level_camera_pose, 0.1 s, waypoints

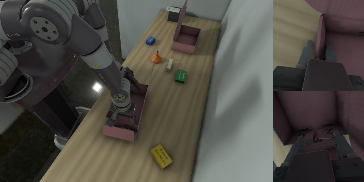R -52 634 314, 0 100 -1, 97 -1 -26, 70. L 5 676 531, 64 76 -12, -26 7 -96, 30. Base. Camera 714, 0 80 60, 100 0 0
R487659329500600499597499474070 L501669383564576488474507404030 B500500500

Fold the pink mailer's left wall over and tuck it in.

R486661329500600499597500474070 L502670383565576490475509404019
